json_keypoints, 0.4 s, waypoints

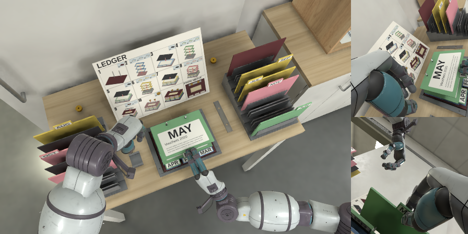R 768 -19 94, 100 8 -4, 2 20 98, 0, tips 23 47 154, 29 67 153, 7 63 152. L 833 160 257, 0 0 -100, -73 68 0, 13, tips 21 -41 153, 33 -75 154, 9 -75 155. Base. Camera 539 124 1114, 35 -13 -93, -36 -93 -1
{"right": {"points": [648.6, -28.2, 98.8, 768.0, -21.1, 84.3, 768.4, -17.0, 103.9], "thumb": [23.1, 46.7, 154.2], "index": [28.7, 67.5, 153.3], "middle": [6.7, 63.4, 151.9]}, "left": {"points": [832.9, 159.6, 376.5, 820.8, 171.0, 256.5, 845.1, 148.3, 256.5], "thumb": [21.3, -41.2, 153.0], "index": [33.1, -75.0, 154.4], "middle": [9.1, -74.6, 154.5]}, "base": [0.0, 0.0, 0.000]}

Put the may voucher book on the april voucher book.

{"right": {"points": [649.0, -28.3, 76.1, 768.4, -21.3, 62.2, 768.7, -17.2, 81.7], "thumb": [26.6, 78.0, 141.1], "index": [29.2, 50.4, 145.4], "middle": [7.0, 51.6, 145.1]}, "left": {"points": [832.8, 159.6, 376.5, 820.6, 171.1, 256.5, 845.1, 148.2, 256.6], "thumb": [21.2, -41.1, 153.0], "middle": [8.2, -73.9, 154.6]}, "base": [0.0, -0.1, 0.000]}
